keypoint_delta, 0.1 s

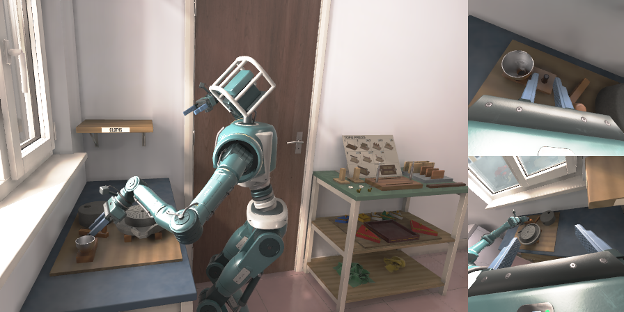R -204 179 1557, -69 47 -55, -55 16 82, 110. L -474 545 1018, -66 68 -32, -43 0 90, 30. Base. Camera 624, 1 24 97, 100 -4 0

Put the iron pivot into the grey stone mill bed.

R500500500 L489512493498499503498500503 B500500500
